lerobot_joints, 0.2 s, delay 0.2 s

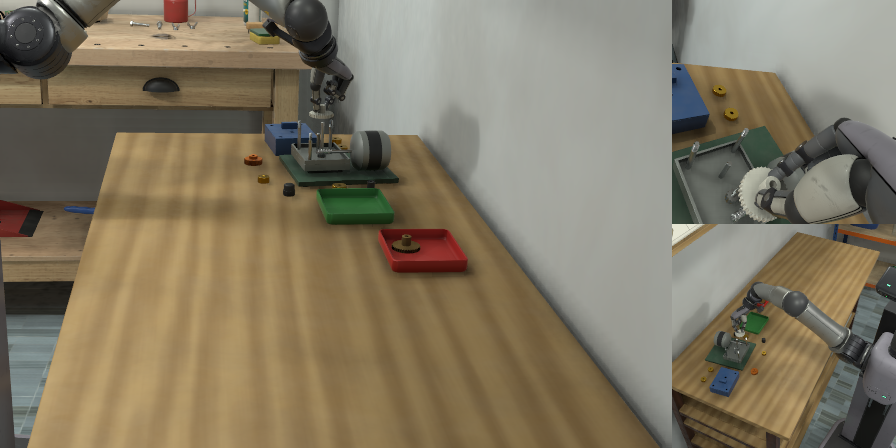R joints 152 39 -98 87 80 -70 -82, 170 -636 135, 20 20 -96, 70 -71 -1, 3, tips 12 29 105, 13 50 106, 6 38 53, -8 36 47. Torso joints 714. Base. Camera -1585 -737 549, 94 4 -34, 5 -100 4
{"j1.pos": 151.6, "j2.pos": 39.1, "j3.pos": -97.5, "j4.pos": 87.0, "j5.pos": 80.3, "j6.pos": -70.5, "j7.pos": -82.4, "grip.pos": 3, "thumb_x.pos": 12.3, "thumb_y.pos": 28.6, "thumb_z.pos": 105.0, "index_x.pos": 13.1, "index_y.pos": 49.5, "index_z.pos": 105.7, "middle_x.pos": 5.7, "middle_y.pos": 38.1, "middle_z.pos": 53.3, "ring_x.pos": -8.4, "ring_y.pos": 35.6, "ring_z.pos": 47.2, "t1.pos": 713.8, "forward.pos": 0.0, "left.pos": 0.0, "turn_left.pos": 0.0}

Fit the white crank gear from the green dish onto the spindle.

{"j1.pos": 151.7, "j2.pos": 38.9, "j3.pos": -97.7, "j4.pos": 87.3, "j5.pos": 80.3, "j6.pos": -70.5, "j7.pos": -82.6, "grip.pos": 0, "thumb_x.pos": 13.5, "thumb_y.pos": 38.6, "thumb_z.pos": 101.7, "index_x.pos": 14.2, "index_y.pos": 40.1, "index_z.pos": 102.7, "middle_x.pos": 5.7, "middle_y.pos": 38.1, "middle_z.pos": 53.2, "ring_x.pos": -8.4, "ring_y.pos": 35.6, "ring_z.pos": 47.1, "t1.pos": 713.9, "forward.pos": 2.2, "left.pos": -9.9, "turn_left.pos": 4.0}
